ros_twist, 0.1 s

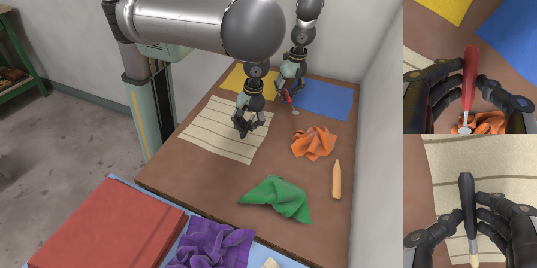R 361 -79 856, 0 -1 -100, -100 0 0, 14, tips 0 -16 144, 23 15 146, 0 15 146, -23 15 146. L 447 140 881, 1 1 -100, 87 49 1, 14, tips 0 16 145, 23 -16 146, 0 -16 146, -23 -16 146. Base. Camera 510 -705 1429, -34 63 -70, 89 45 -2

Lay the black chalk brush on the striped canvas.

right_twist: {linear: {x: -0.048, y: 0.008, z: -0.041}, angular: {x: 0.00, y: 0.00, z: 0.00}}
right_gripper: {position: 0.000}
right_thumb: {thumb_x: 0.000, thumb_y: 0.000, thumb_z: 0.000}
right_index: {index_x: 0.000, index_y: 0.000, index_z: 0.000}
right_middle: {middle_x: 0.000, middle_y: 0.000, middle_z: 0.000}
right_ring: {ring_x: 0.000, ring_y: 0.000, ring_z: 0.000}
left_twist: {linear: {x: -0.091, y: -0.010, z: -0.010}, angular: {x: 0.02, y: 0.01, z: -0.63}}
left_gripper: {position: 0.000}
left_thumb: {thumb_x: 0.000, thumb_y: 0.000, thumb_z: 0.000}
left_index: {index_x: 0.000, index_y: 0.000, index_z: 0.000}
left_middle: {middle_x: 0.000, middle_y: 0.000, middle_z: 0.000}
left_ring: {ring_x: 0.000, ring_y: 0.000, ring_z: 0.000}
cmd_vel: {linear: {x: 0.000, y: 0.000}, angular: {z: 0.00}}
